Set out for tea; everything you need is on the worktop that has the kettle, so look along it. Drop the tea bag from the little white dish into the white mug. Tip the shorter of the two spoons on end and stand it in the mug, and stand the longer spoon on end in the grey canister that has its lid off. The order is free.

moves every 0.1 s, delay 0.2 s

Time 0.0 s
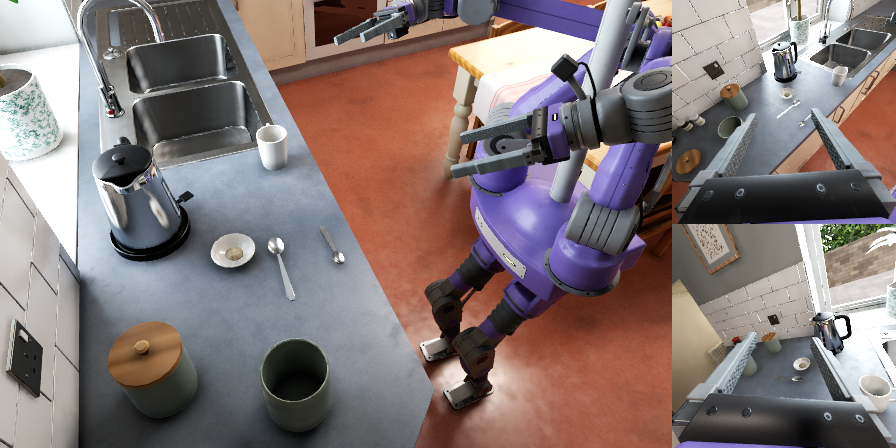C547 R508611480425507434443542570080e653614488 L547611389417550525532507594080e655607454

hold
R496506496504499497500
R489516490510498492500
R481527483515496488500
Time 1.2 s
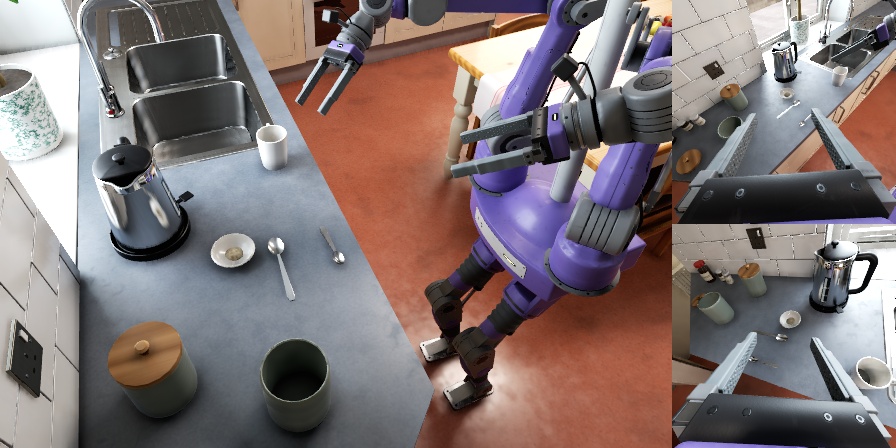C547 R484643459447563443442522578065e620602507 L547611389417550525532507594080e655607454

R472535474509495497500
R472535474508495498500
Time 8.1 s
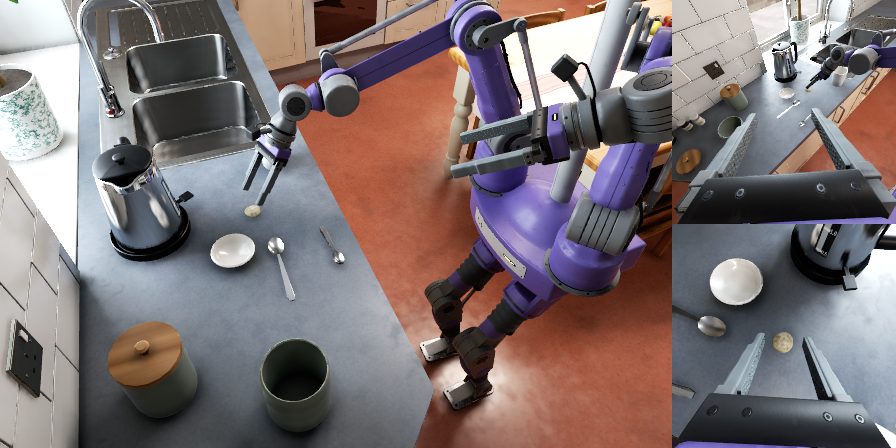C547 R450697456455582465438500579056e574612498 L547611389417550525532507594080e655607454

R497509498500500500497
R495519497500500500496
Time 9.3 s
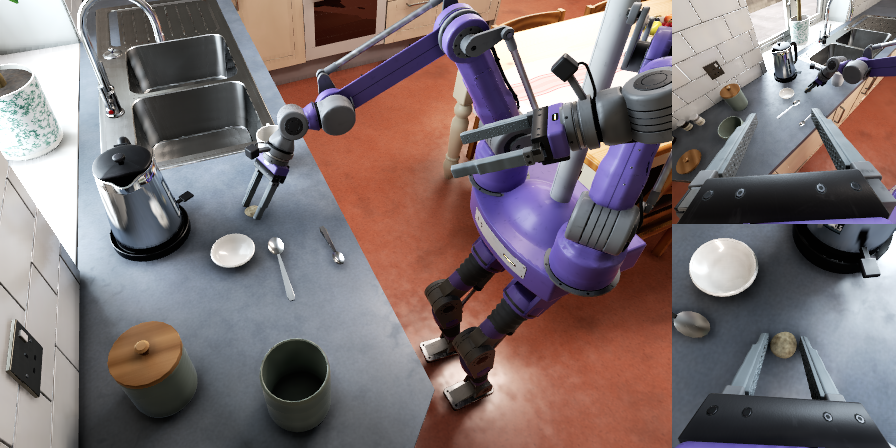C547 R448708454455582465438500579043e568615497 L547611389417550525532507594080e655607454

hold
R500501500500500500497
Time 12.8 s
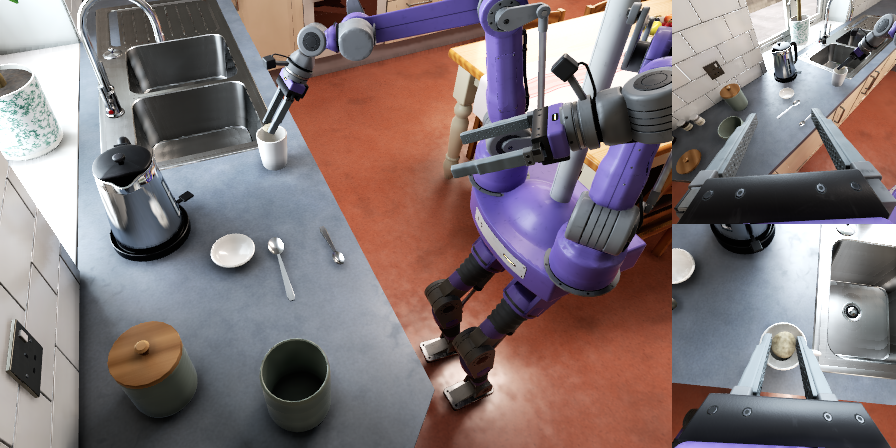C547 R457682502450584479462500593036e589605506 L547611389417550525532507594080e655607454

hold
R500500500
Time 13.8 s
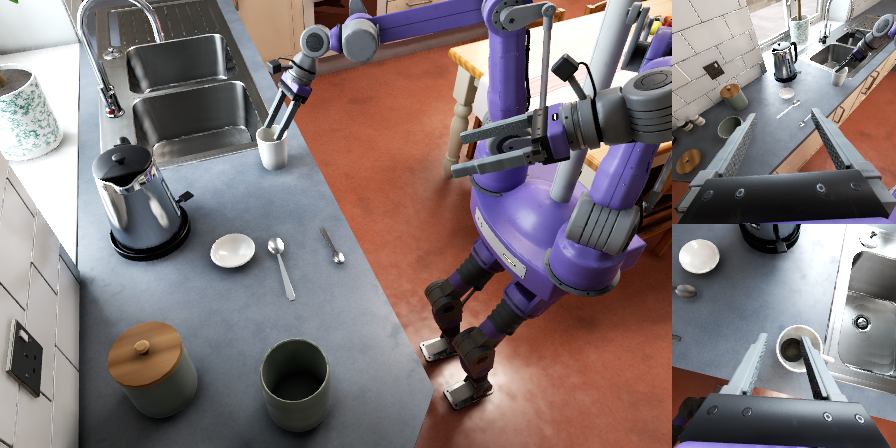C547 R463679491455584469441498581049e592604505 L547611389417550525532507594080e655607454

R524510454501469500500
R525512456501469500500
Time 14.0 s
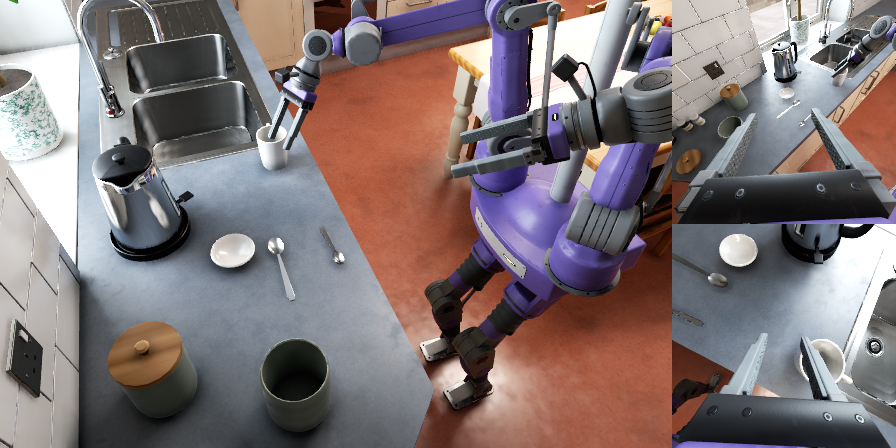C547 R467680483460584462428497569049e593604505 L547611389417550525532507594080e655607454

R526513457500469501500
R526514458499469501500
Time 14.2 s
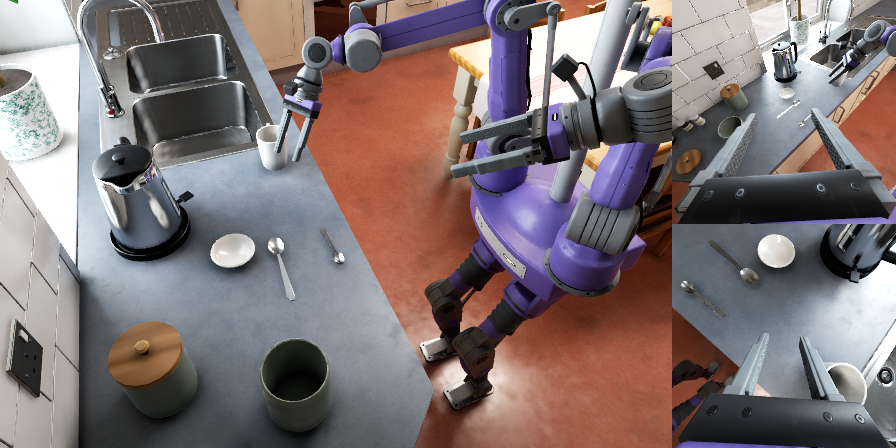C547 R473683470473584453411496545046e591604504 L547611389417550525532507594080e655607454

R526514459499469500500
R525514460499469499500
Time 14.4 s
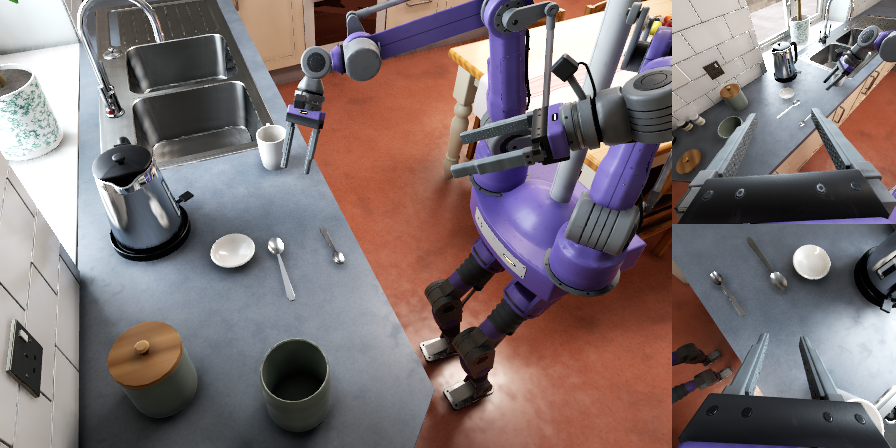C547 R479686461484584448403495522046e589605503 L547611389417550525532507594080e655607454

R524513463499470497500
R523512467499471496500
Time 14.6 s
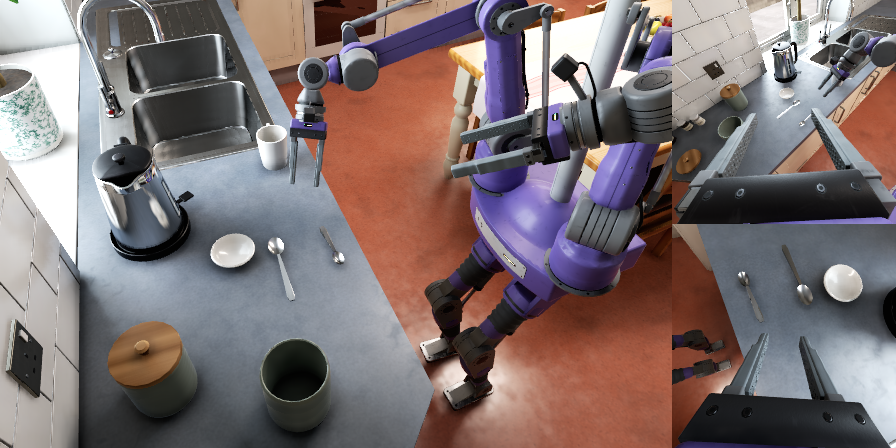C547 R485689452497583445400495499046e585606502 L547611389417550525532507594080e655607454

R519515474499477497500
R513519481499484497500
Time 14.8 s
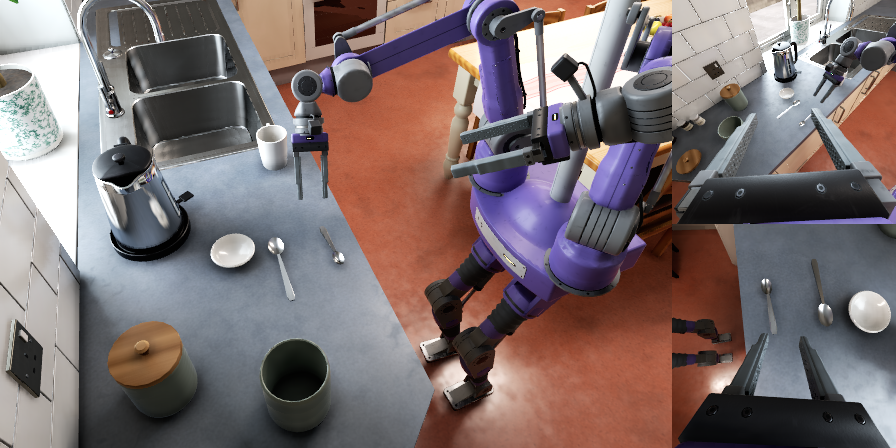C547 R489691446508583445402497482046e582608501 L547611389417550525532507594080e655607454

R507513490499492498500
hold
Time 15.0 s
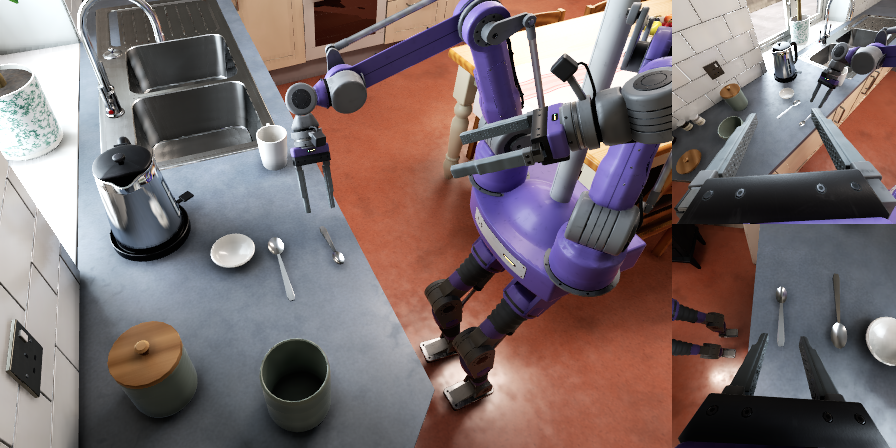C547 R493696440520582447407500464046e576611498 L547611389417550525532507594080e655607454

hold
hold
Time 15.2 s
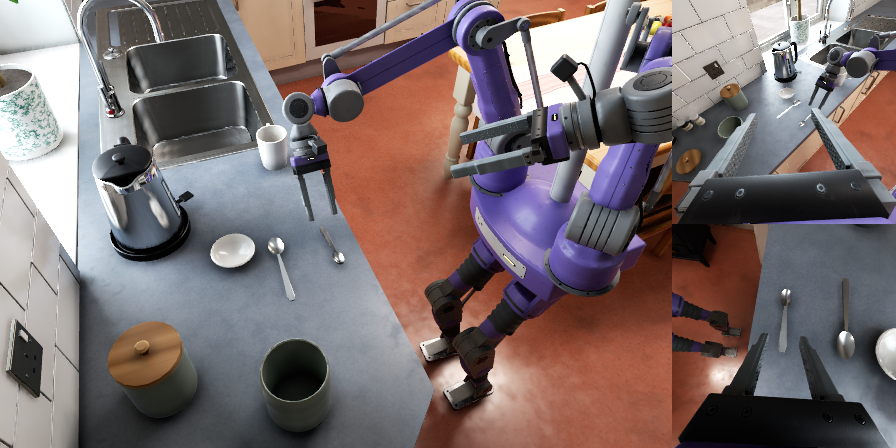C547 R494697439522582447407500462046e575611497 L547612389417550525532507594080e655607454

R501509498500500500491
R502519496
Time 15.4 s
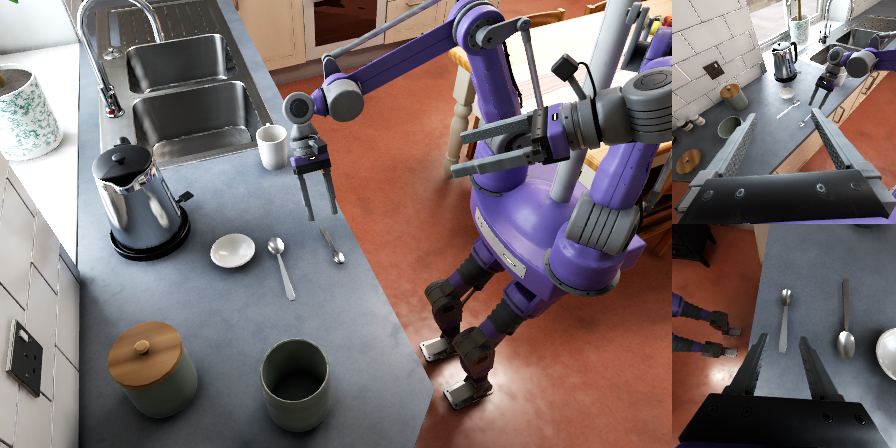C547 R494697439522582447407500462046e575611497 L547611389417550525532507594080e655607454

R502523495
R502522495
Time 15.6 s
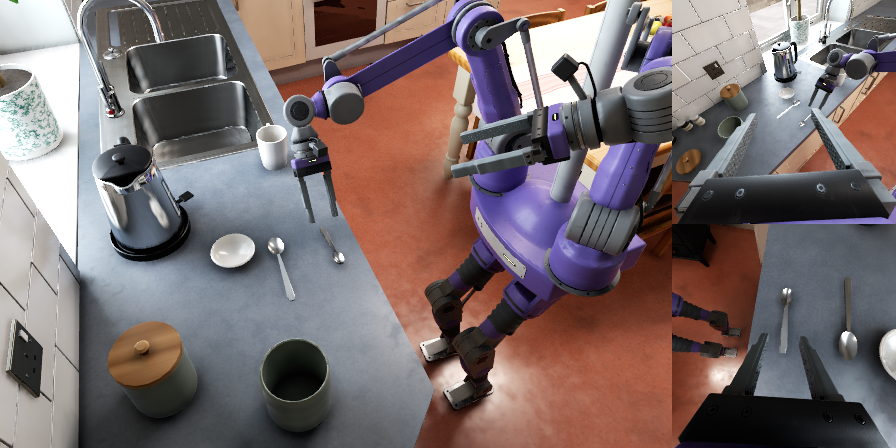C547 R494701438522582447407500462038e574612497 L547611389417550525532507594080e655607454

R501516497
R500509499
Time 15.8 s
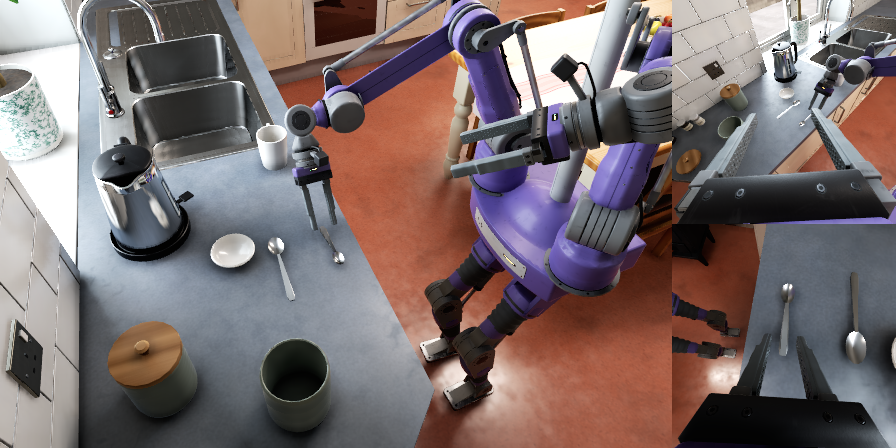C547 R495706437522582447407500462037e572613496 L547611389417550525532507594080e655607454

R500504500
hold
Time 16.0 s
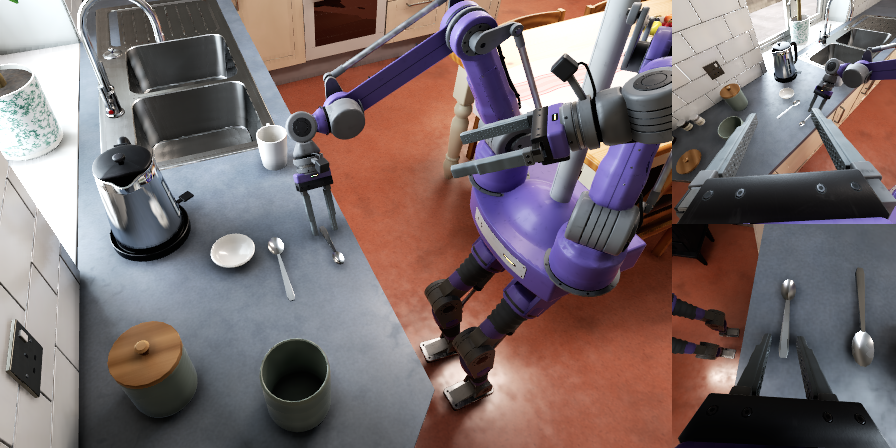C547 R495708437522582447407500462037e571614496 L547611389417550525532507594080e655607454

R500501500500500500464
hold
hold
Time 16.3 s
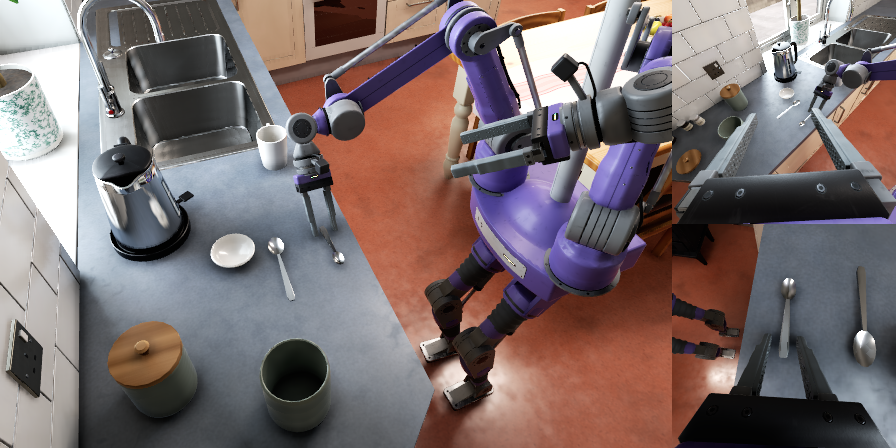C547 R495708437522582447407500462037e571614496 L547611389417550525532507594080e655607454

hold
hold
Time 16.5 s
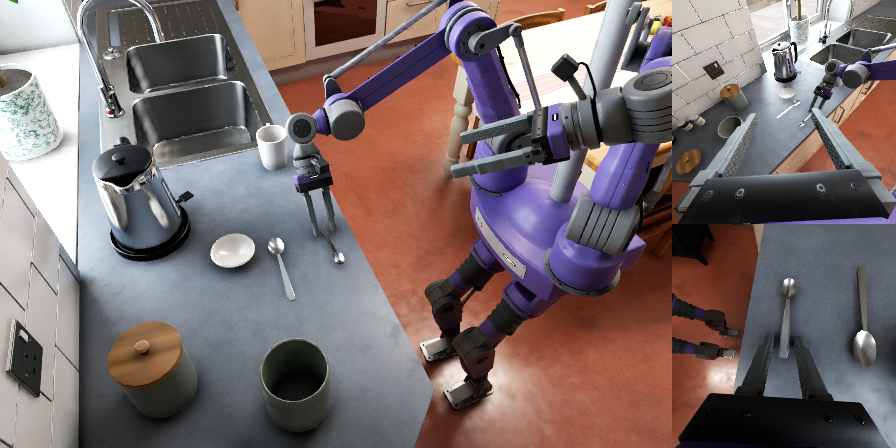C547 R495708437522582447407500462016e571614496 L547611389417550525532507594080e655607454

hold
hold
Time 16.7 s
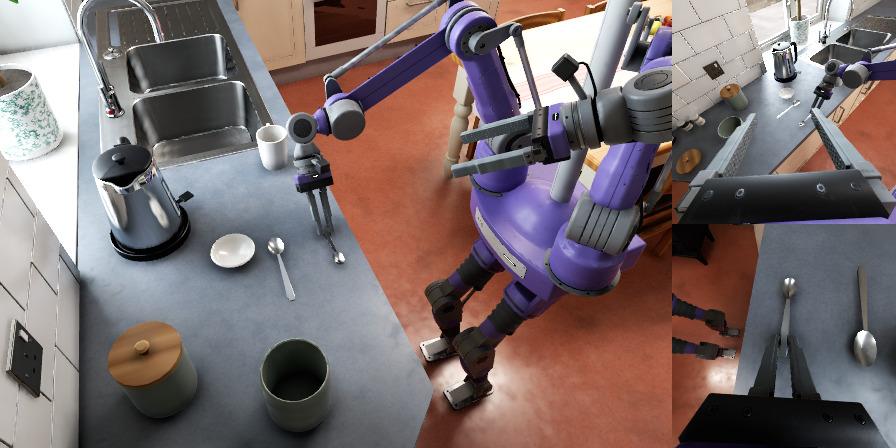C547 R495708437522582447407500462014e571614496 L547611389417550525532507594080e655607454

hold
R499492500
R498481502501500502500
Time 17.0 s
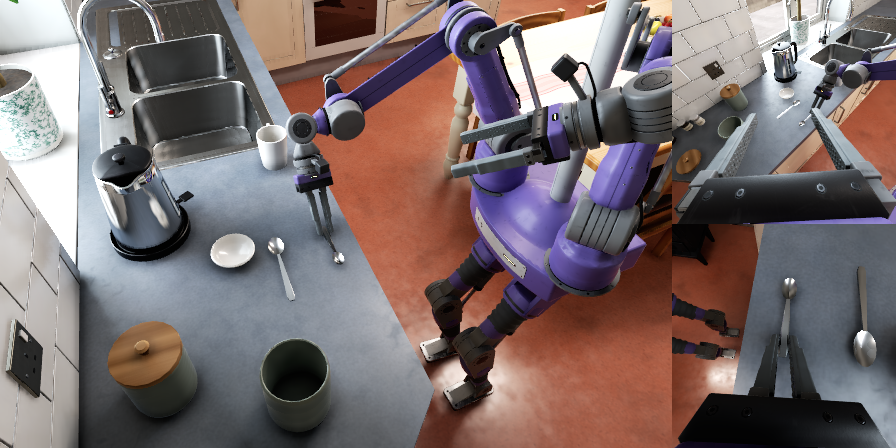C547 R495708437522582447407500462014e571614496 L547611389417550525532507594080e655607454

R492470512503498509500
R484464523505496516500
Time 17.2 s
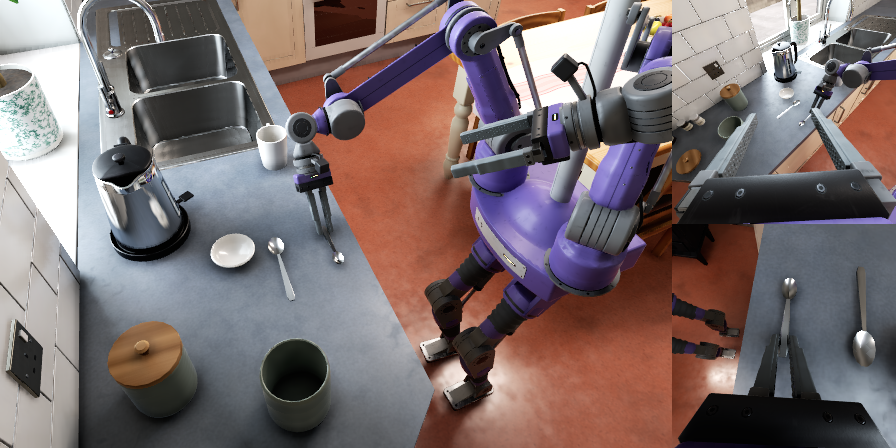C547 R495706437522582447407500462014e573613496 L547612389417550525532507594080e655607454

R478466533507494522500
R475471538510492525500
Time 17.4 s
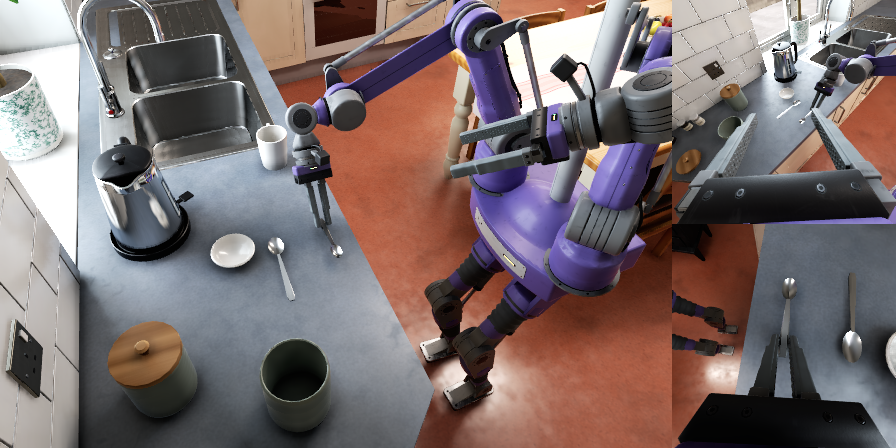C547 R492699441515585450409493460014e578610498 L547611389417550525532507594080e655607454

R474472541513491525500
R473471542515490524500
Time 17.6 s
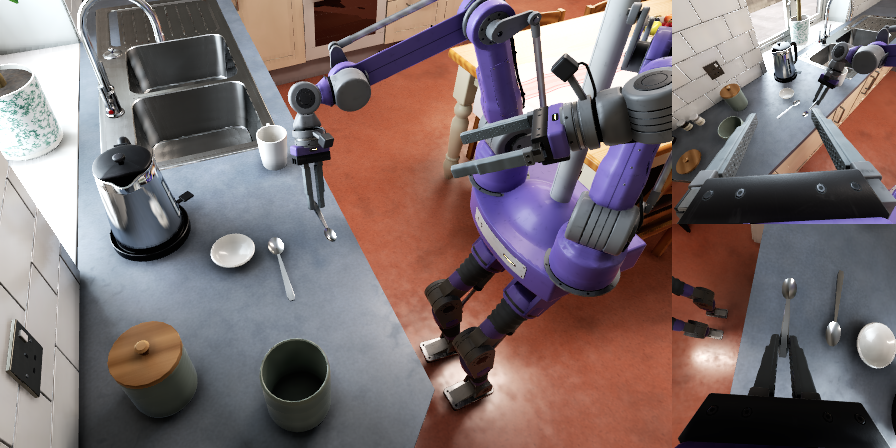C547 R488693446506588454412483456014e581608499 L547611389417550525532507594080e655607454

R473471542516490522500
R472471542518490520500
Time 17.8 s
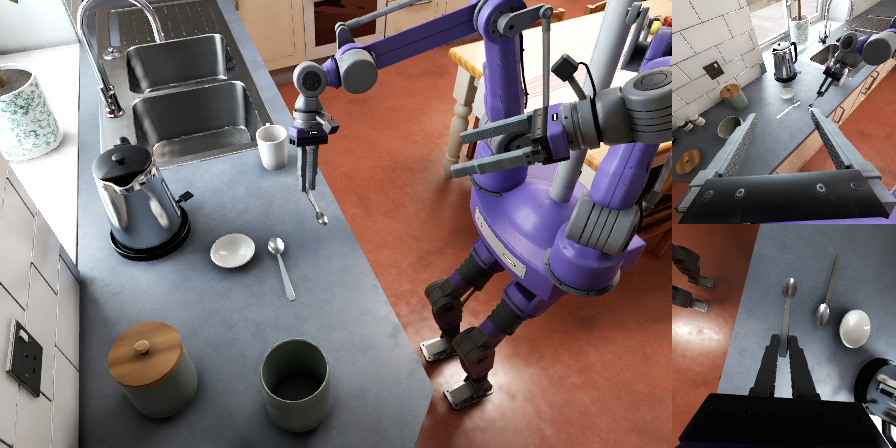C547 R481685458488593465422469446014e589605502 L547611389417550525532507594080e655607454

R473471542520489518500
R474470542520489516500
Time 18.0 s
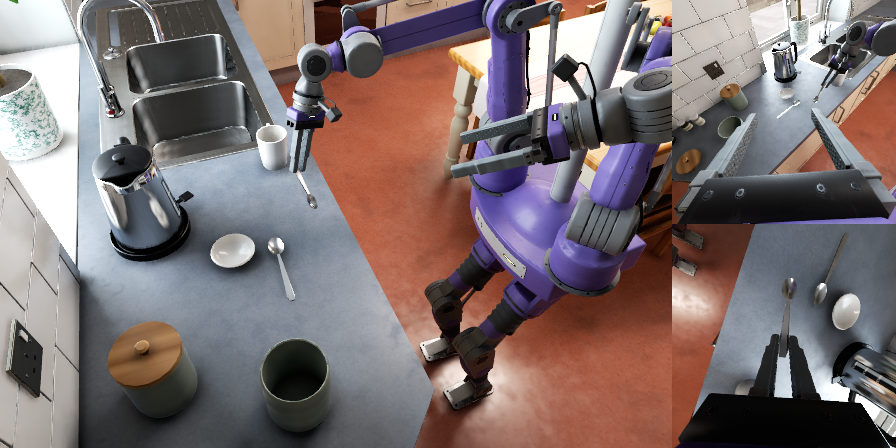C547 R475679467475594475432465436014e592604503 L547611389417550525532507594080e655607454

R474470542521490515500
R473470543522490514500
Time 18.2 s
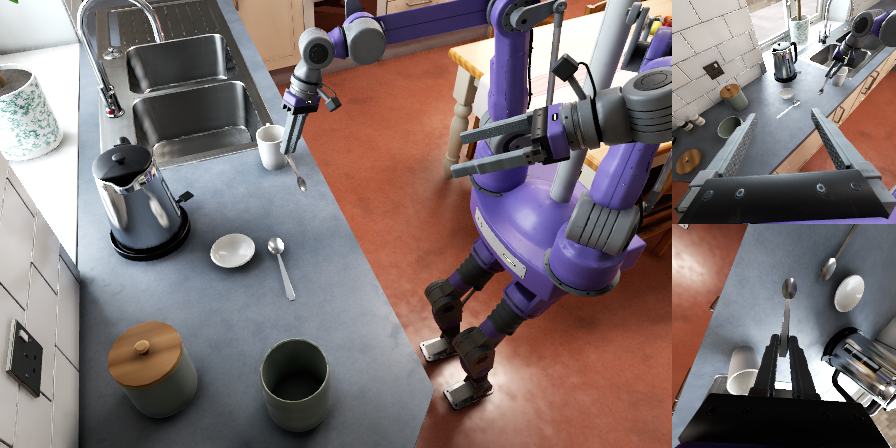C547 R469672476465593486443467425014e594604503 L547611389417550525532507594080e655607454

R473472543523490513500
R473476543522490512500
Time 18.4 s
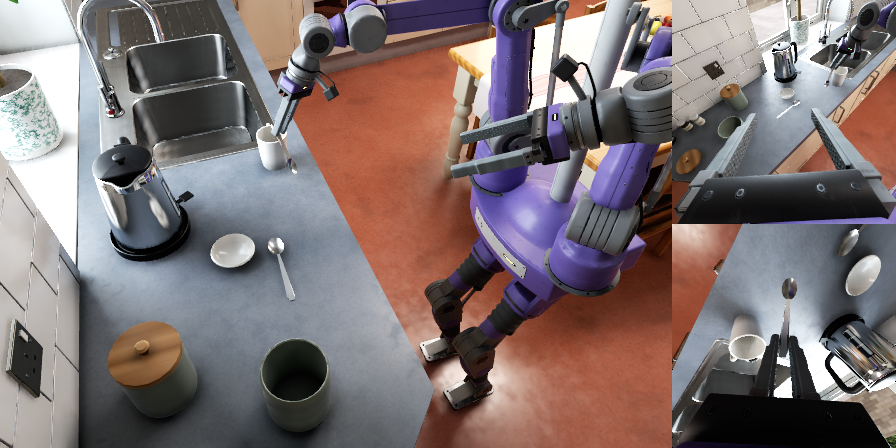C547 R465667483458591495450472418014e594604503 L547611389417550525532507594080e655607454

R477485538520491510500
R482493529516494507500
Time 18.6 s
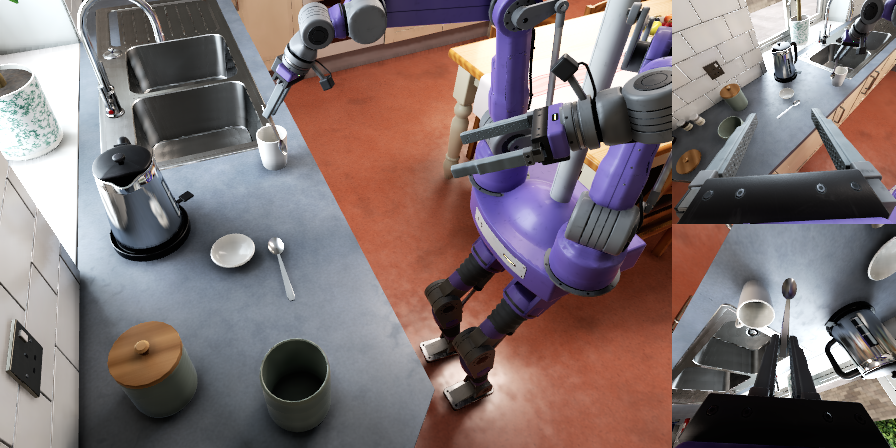C547 R458659495447584509461485409014e594604503 L547611389417550525532507594080e655607454

R490498516509497504500
hold
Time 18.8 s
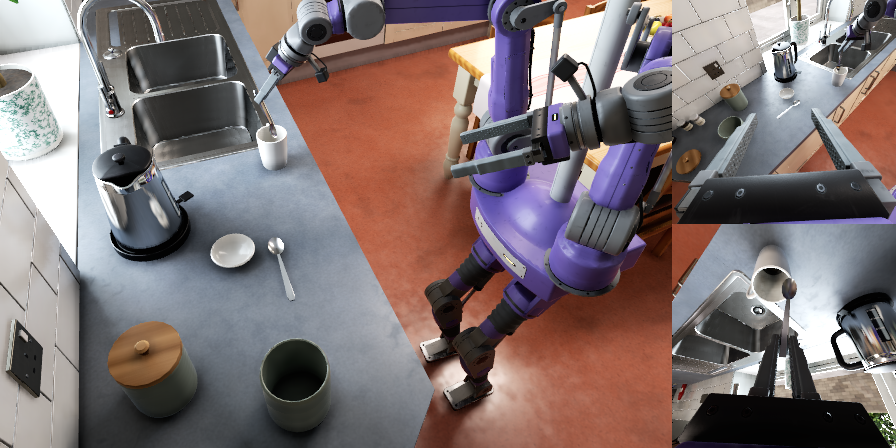C547 R454657502442580515467494406014e593604504 L547611389417550525532507594080e655607454

hold
hold
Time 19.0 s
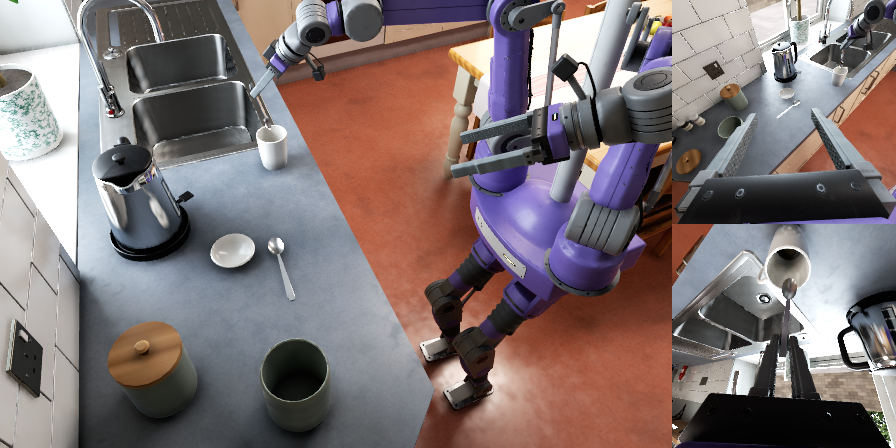C547 R451656506439577520469500405014e593604504 L547611389417550525532507594080e655607454

hold
R500512500
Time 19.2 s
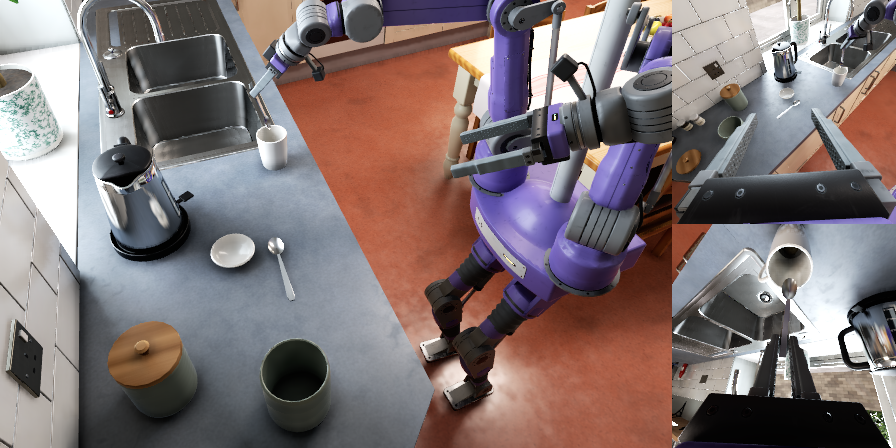C547 R451656506439577520469500405014e593604504 L547611389417550525532507594080e655607454

R500524500
R500534500
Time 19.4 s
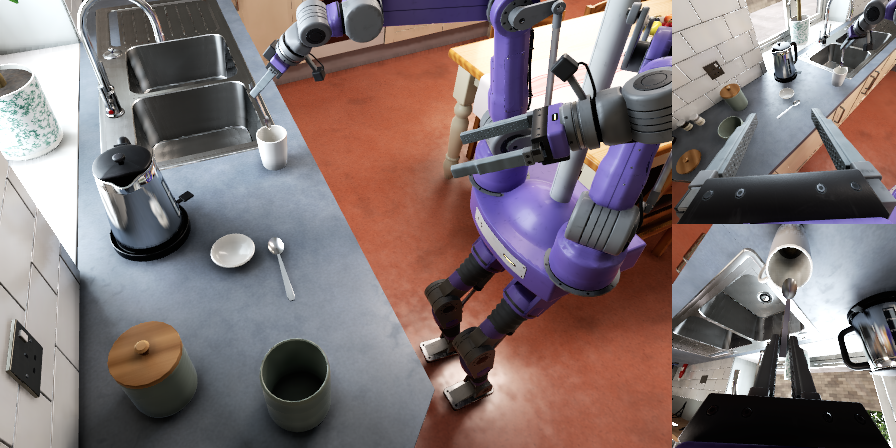C547 R451658506439577520469500405014e593604504 L547611389417550525532507594080e655607454

R500540500
R500539500
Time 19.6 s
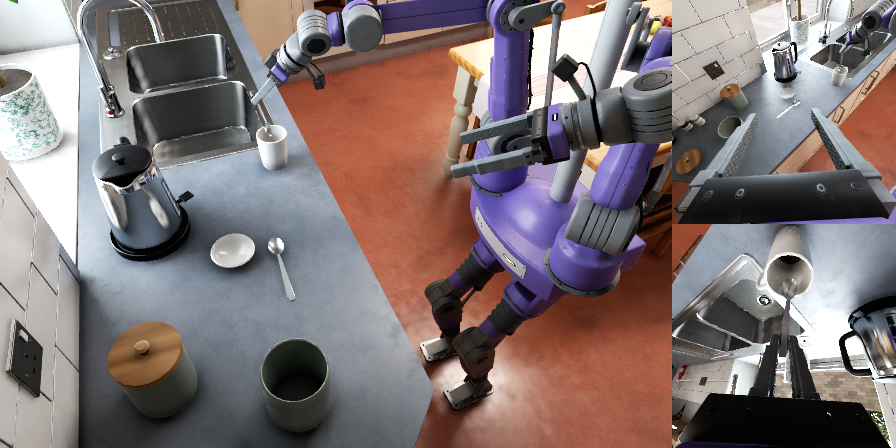C547 R451666506439576520469500405014e592604504 L547611389417550525532507594080e655607454

R500533500
R500523500
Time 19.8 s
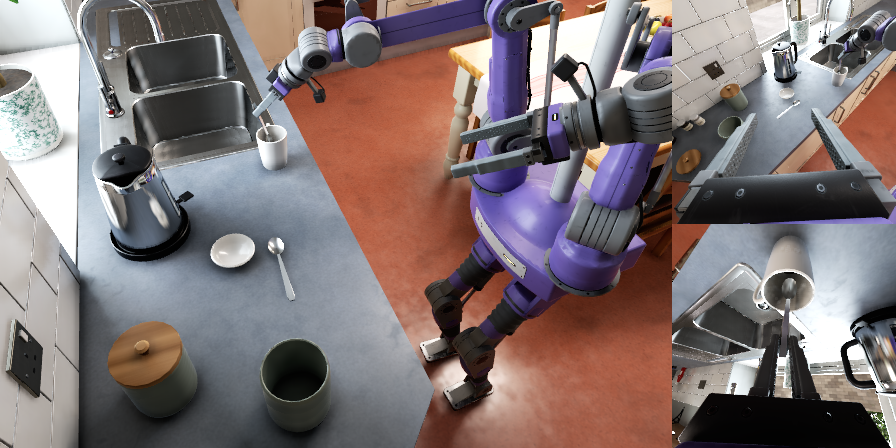C547 R451672506438576520469500405014e592604503 L547611389417550525532507594080e655607454

R501513500500500500528
R501505500
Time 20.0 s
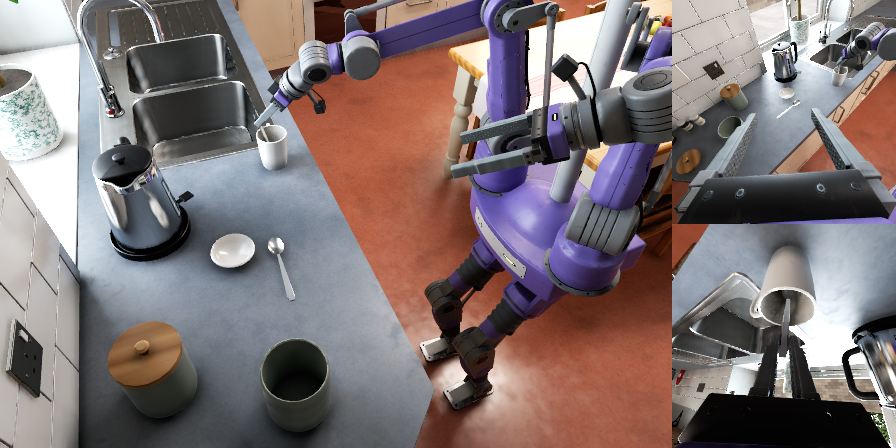C547 R451680506439576520469500405014e589605503 L547611389417550525532507594080e655607454

hold
hold
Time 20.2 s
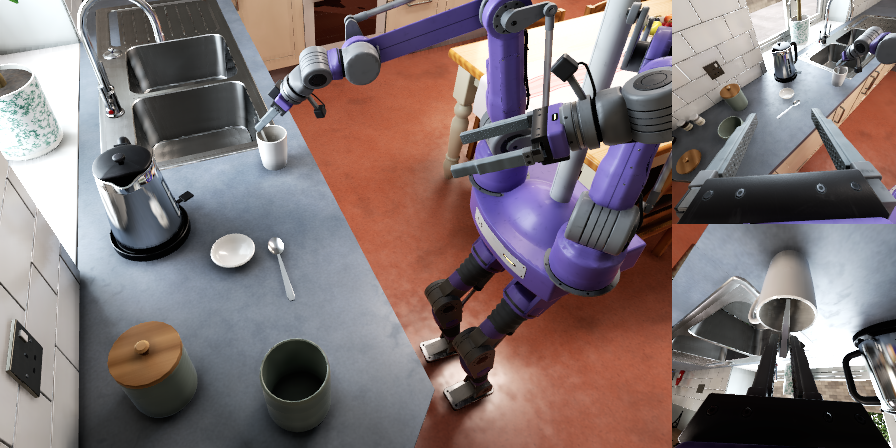C547 R451681506438576520469500405031e589605503 L547611389417550525532507594080e655607454

hold
hold
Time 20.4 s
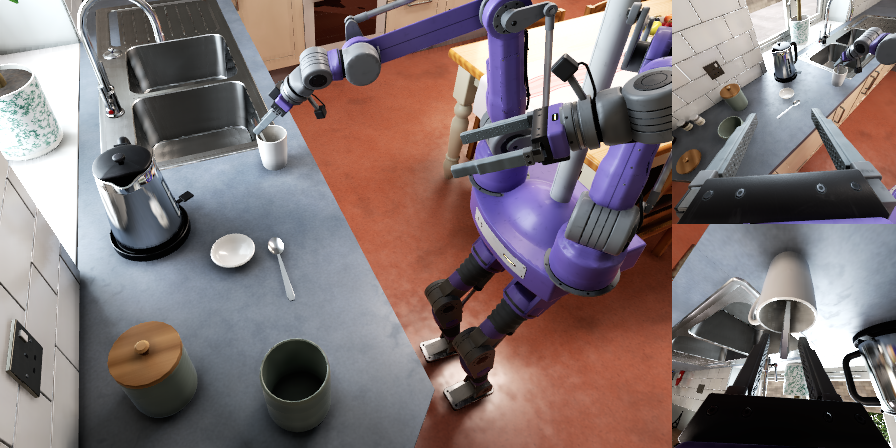C547 R451681506438576520469500405042e589605503 L547611389417550525532507594080e655607454

R507495498 L492510501498503496500
R514488495500500499500 L482522502495506492500
R522478493499500497500 L475531503493509489500
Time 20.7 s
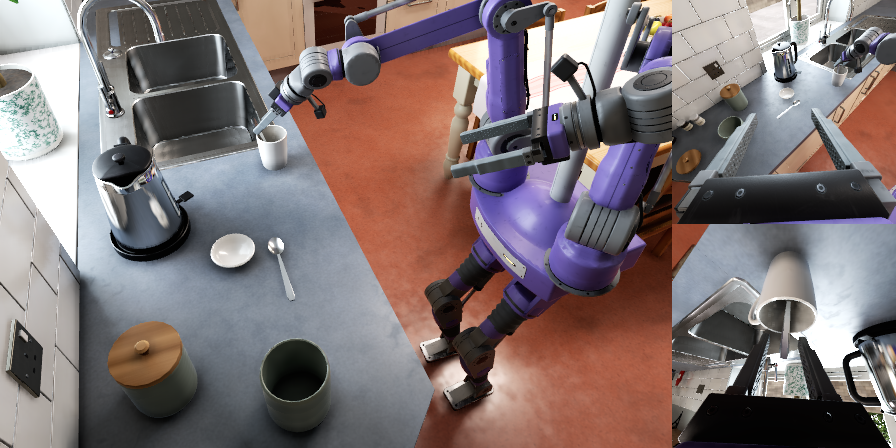C547 R451681506439576520469500405042e589605503 L547611389417550525532507594080e655607454

R526469494499500496500 L471536503493510488500
R520461500499500496500 L468537504493510489500
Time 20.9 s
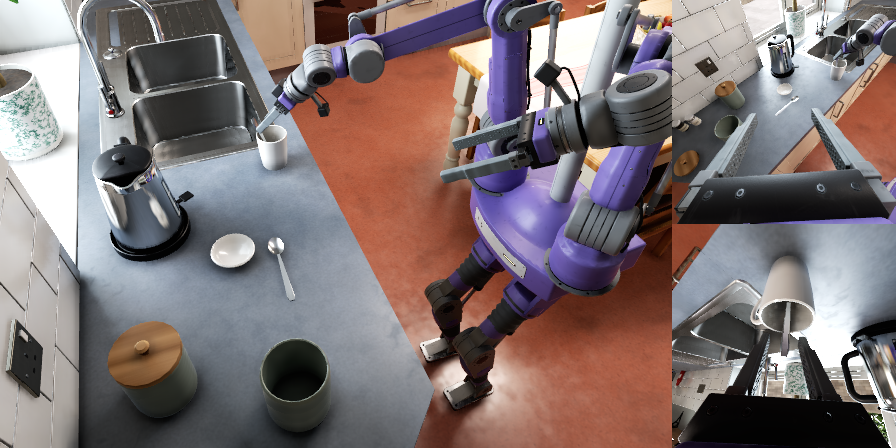C547 R454679505439577520469500405042e592604503 L543616390421555527537508593080e656605449

R510457505 L468538504493511490500
R505461507500500502500 L467537504493511492500
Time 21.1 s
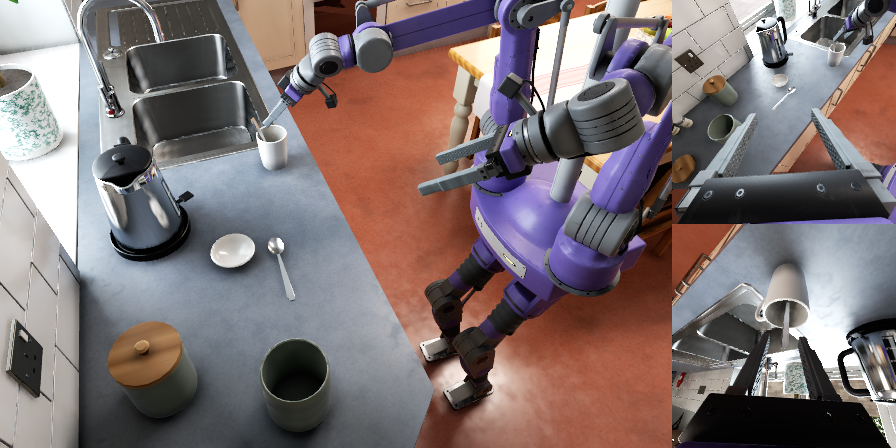C547 R462670503442579519469500405042e600602504 L535626391431566530547509588080e652603438

R503469506502500505500 L466536503494511493464
R502482504502500505500 L467536504495511494500
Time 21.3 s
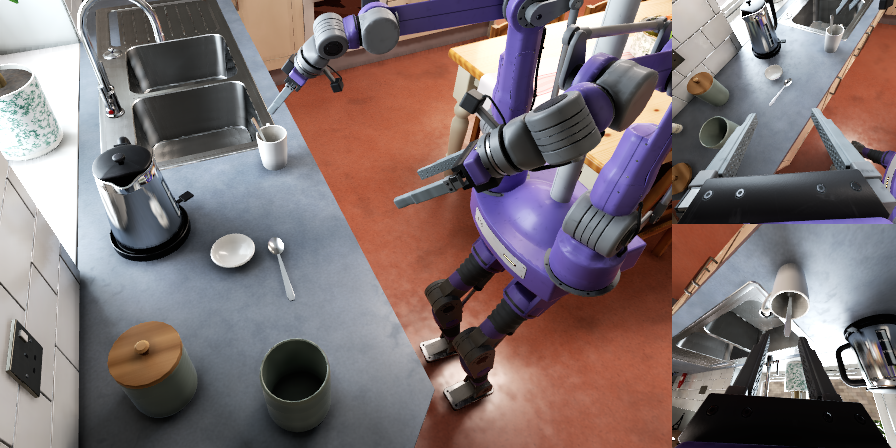C547 R463660505443580518469500405042e603602505 L528635392438572532555510583080e647602432

L467536504496510495500
L466536504496510496500
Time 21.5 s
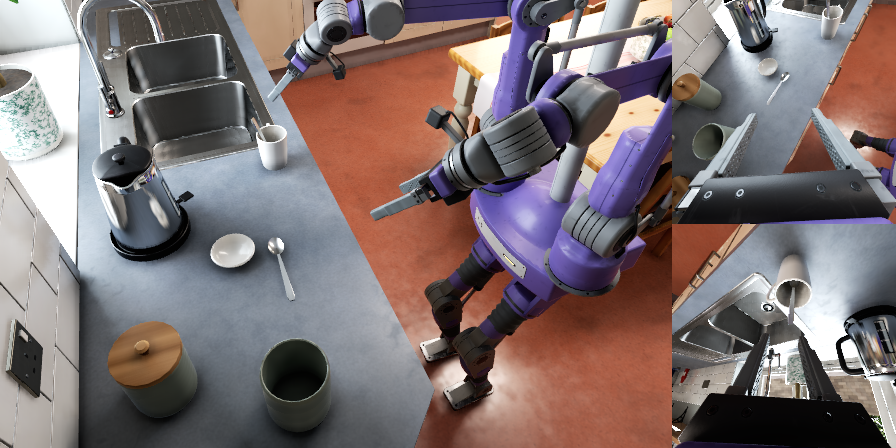C547 R464654506440577520469500405042e605602505 L520643392445576534562511578078e640601426

L467537504497511497500
L468537505498511497500
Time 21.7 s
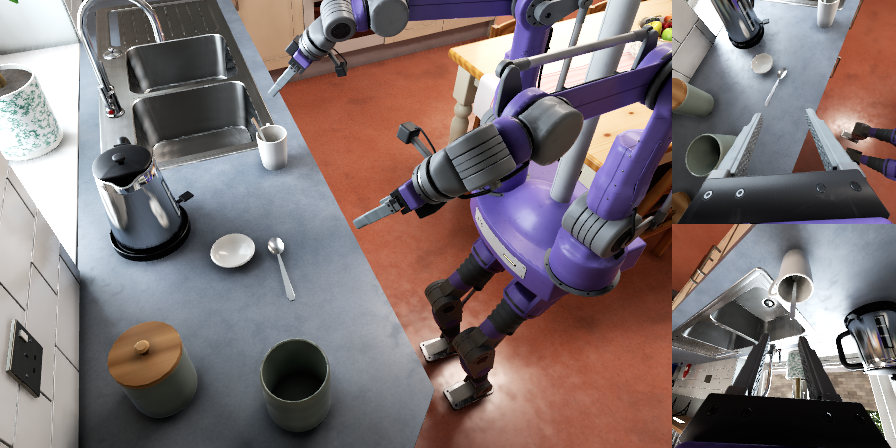C547 R464654506439577520469500405042e606602505 L515649393449579535567511574056e636602423

L469537505498510497500
L468537504498511497500
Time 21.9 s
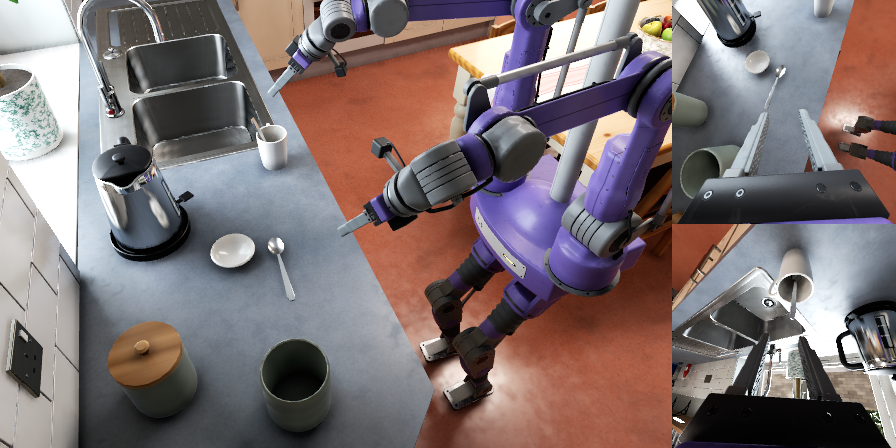C547 R464654506439576520469500405042e606602505 L506659394456581538575510566044e624604417

L467536504499512497500
L465535503499512496500
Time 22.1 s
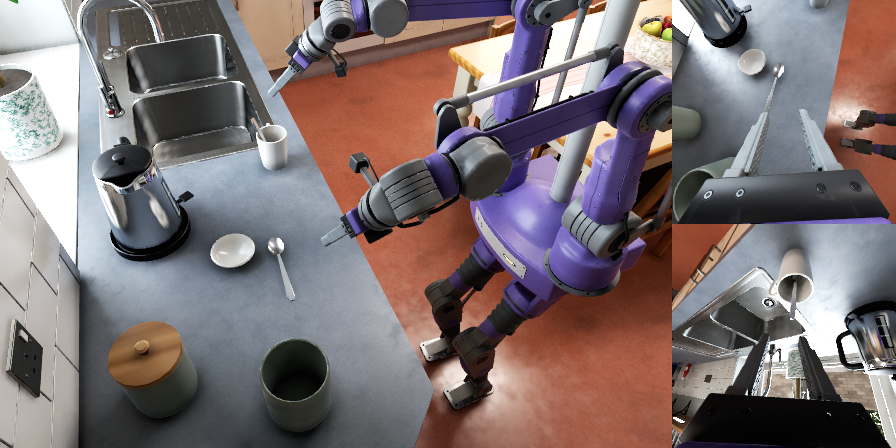C547 R464654506439576520469500405042e606602505 L500665395459582539579510561044e619606415

L466534503498512495500
L468536504498513495500
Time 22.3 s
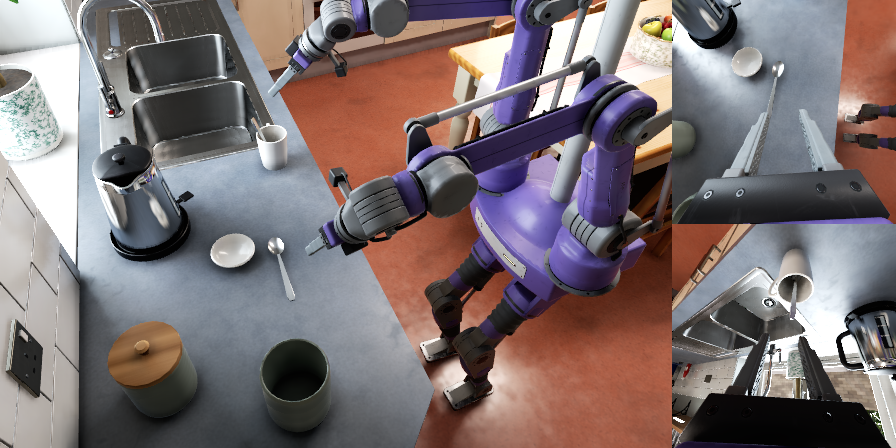C547 R464654506439576520469500405042e606602505 L491675396467584543585508551044e604613409

L472537505499512495500
L480534505499509496500
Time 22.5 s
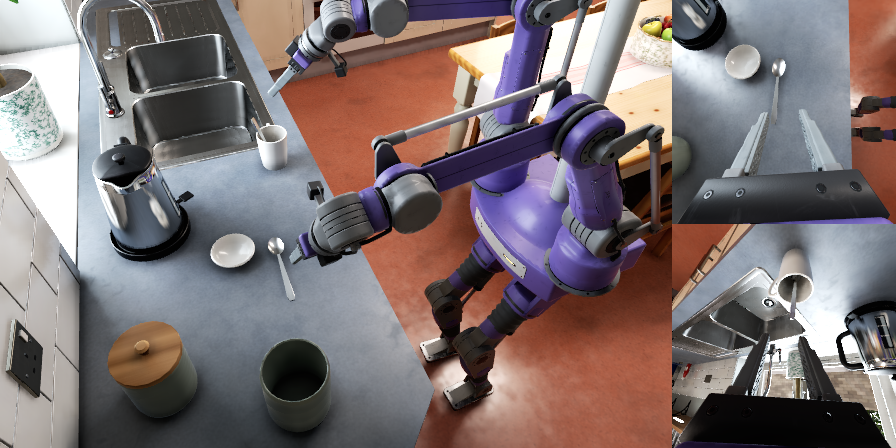C547 R464654506439576520469500405042e606602505 L485681397473585544589505545044e598617408

L489528504499505498500
L496515502500502499500
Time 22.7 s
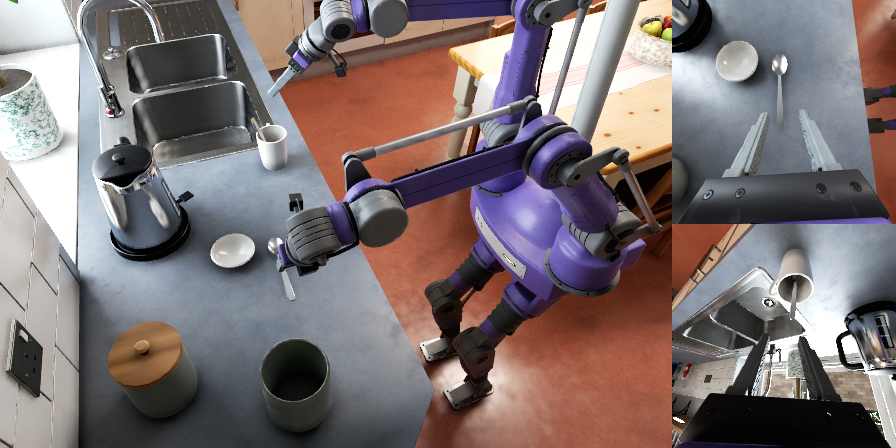C547 R464654506439577520469500405042e606602505 L478692398482587546594501535044e585629405

L499504501
hold
